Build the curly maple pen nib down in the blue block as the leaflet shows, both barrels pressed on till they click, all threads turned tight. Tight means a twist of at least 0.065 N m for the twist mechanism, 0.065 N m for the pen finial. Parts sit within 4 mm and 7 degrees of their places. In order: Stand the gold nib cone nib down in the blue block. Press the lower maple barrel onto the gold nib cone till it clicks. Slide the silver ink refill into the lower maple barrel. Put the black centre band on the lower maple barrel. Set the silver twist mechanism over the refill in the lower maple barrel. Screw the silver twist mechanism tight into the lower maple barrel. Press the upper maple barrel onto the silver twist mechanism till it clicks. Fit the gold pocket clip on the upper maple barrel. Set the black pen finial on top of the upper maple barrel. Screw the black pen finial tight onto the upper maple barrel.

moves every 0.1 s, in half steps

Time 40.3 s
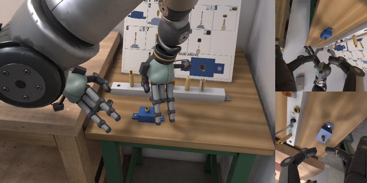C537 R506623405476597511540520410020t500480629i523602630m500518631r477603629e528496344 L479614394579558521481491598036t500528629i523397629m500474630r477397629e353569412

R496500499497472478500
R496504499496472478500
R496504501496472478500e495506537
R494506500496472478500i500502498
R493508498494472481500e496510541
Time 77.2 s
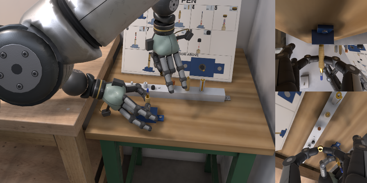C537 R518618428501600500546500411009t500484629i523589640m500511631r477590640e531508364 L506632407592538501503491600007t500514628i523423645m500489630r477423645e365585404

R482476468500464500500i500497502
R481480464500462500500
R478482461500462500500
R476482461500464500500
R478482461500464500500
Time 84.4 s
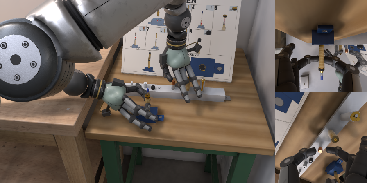C537 R528633433500600501551501414022t500479629i523602630m500519631r477601631e532517371 L506632407592538501503491600007t500514628i523423645m500489630r477423645e365585404

hold
Rt500504500m500496500r500502498
Rt500505500m500495500
Rt500505500m500495500
Rt500504500m500495500
Rt500503500m500495500
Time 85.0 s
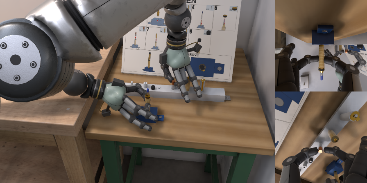C537 R528633433500600501551501414012t500484629i523602630m500513631r477600631e532517371 L506632407592538501503491600007t500514628i523423645m500489630r477423645e365585404

Rt500503500m500495500
Rt500501500m500494500
Rt500501499m500497498r500502498
Rt500503497i500496503m500495496r500499500
Rt500505496i500494505m500493494r500496503 Lm500529473
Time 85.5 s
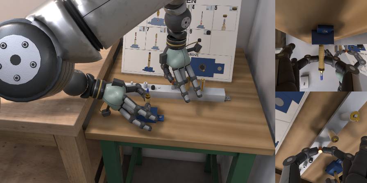C537 R528633433500600501551501414008t500485629i523601630m500510631r477599632e532517371 L506632407592538501503491600007t500514628i523423645m500489630r477423645e365585404

R498488499i500494505r500494505
R498472499t500505498i500494505m500492496r500495503
R498456499500496500500i500493505r500497502
R497446497500490500500i500493505r500497502
R494440494499482498500i500493504r500494504
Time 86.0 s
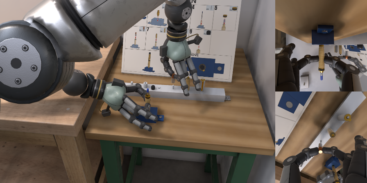C537 R528625433500600501554501416006t500486628i523591638m500510630r477591639e531512368 L506632407592538501503491600007t500514628i523423645m500489630r477423645e365585404

R490434486499472498500i500493504r500495503
R477438473500466500500i500493504
R463454455500464500500i500493504r500498501
R454466443500464500500i500494503r500498501
R447470435498464501500
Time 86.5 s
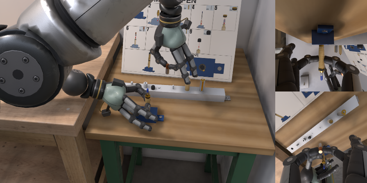C537 R521611424500600501577501437006t500486629i523581644m500510630r477585642e530503357 L506632407592538501503491600007t500514628i523423645m500489630r477423645e365585404

R446474433498466501500i500497501r500497501
R444474433500464500500
R450478438500466500500r500497501
R457486448498470501500r500496502
R470502463498474501500
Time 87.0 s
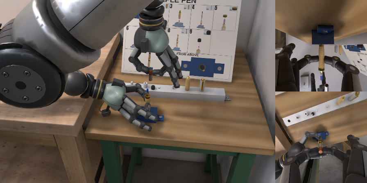C537 R507605407500600501594500465006t500486629i523578645m500510630r477580644e530498344 L506632407592538501503491600007t500514628i523423645m500489630r477423645e365585404

R484522482501478502500
R494524494501486502500
R498512499
R498502499
hold
